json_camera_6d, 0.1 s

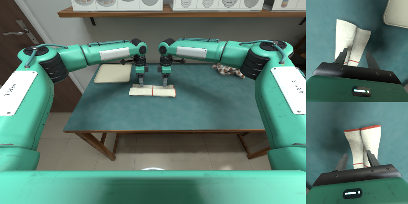R 71 -129 694, 0 69 72, 3 72 -69, 61. L -71 -131 697, 1 69 72, -3 -72 69, 60. Base. Head 0 50. Camera 1285, 0 -64 -77
{"right": {"position": [0.071, -0.129, 0.694], "rotation": [1.000, -0.017, 0.021, 0.027, 0.723, -0.690], "gripper": 0.061}, "left": {"position": [-0.071, -0.131, 0.697], "rotation": [-0.999, 0.029, -0.017, -0.032, -0.724, 0.689], "gripper": 0.060}, "base": [0.000, 0.000, 0.000], "head": [-0.002, 0.874]}

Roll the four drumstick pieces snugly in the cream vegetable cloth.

{"right": {"position": [0.072, -0.124, 0.662], "rotation": [1.000, -0.018, 0.020, 0.027, 0.752, -0.658], "gripper": 0.100}, "left": {"position": [-0.071, -0.127, 0.665], "rotation": [-0.999, 0.029, -0.015, -0.032, -0.753, 0.657], "gripper": 0.100}, "base": [0.000, 0.000, 0.000], "head": [-0.002, 0.871]}
